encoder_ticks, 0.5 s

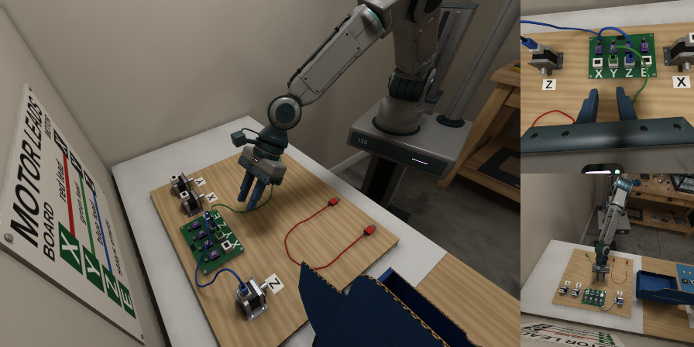R joints -2 40 -21 92 48 22 -40, 728 -131 969, 56 -5 -83, -17 -98 -5, 27. Torso joints 523. Base. Camera 977 163 1397, -53 -52 -67, -66 75 -5
2026,2501,1810,3092,2590,2299,1593,27,523,0,0,2048

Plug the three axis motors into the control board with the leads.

1945,2511,1687,3007,2419,2653,1774,34,523,0,0,2048
